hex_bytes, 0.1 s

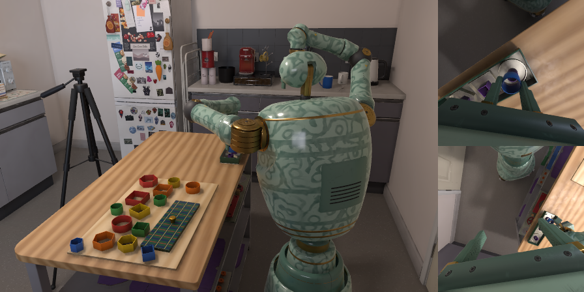R 332 301 1511, 0 100 0, -93 0 -37, 110. L 52 623 1594, 0 100 0, -85 0 -53, 36. Base. Camera 695, -1 36 93, 100 2 0

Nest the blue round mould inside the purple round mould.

8008008008008008000007F080C847800800800B9F800800800
